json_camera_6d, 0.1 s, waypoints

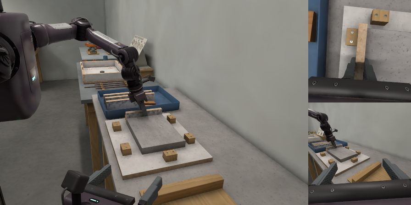R -48 152 453, 43 -26 87, 90 8 -43, 110. L -48 46 1077, 27 85 45, 33 35 -87, 18. Base. Camera 490, 2 -93 -37
{"right": {"position": [-0.048, 0.152, 0.453], "rotation": [-0.044, -0.964, -0.264, 0.901, 0.075, -0.426], "gripper": 0.110}, "left": {"position": [-0.048, 0.046, 1.077], "rotation": [0.906, -0.380, 0.189, 0.331, 0.354, -0.875], "gripper": 0.018}, "base": [0.000, 0.000, 0.000]}

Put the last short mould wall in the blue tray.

{"right": {"position": [-0.048, 0.152, 0.453], "rotation": [-0.045, -0.964, -0.263, 0.901, 0.074, -0.427], "gripper": 0.110}, "left": {"position": [-0.047, 0.037, 1.074], "rotation": [0.905, -0.383, 0.187, 0.332, 0.357, -0.873], "gripper": 0.000}, "base": [0.000, 0.000, 0.000]}
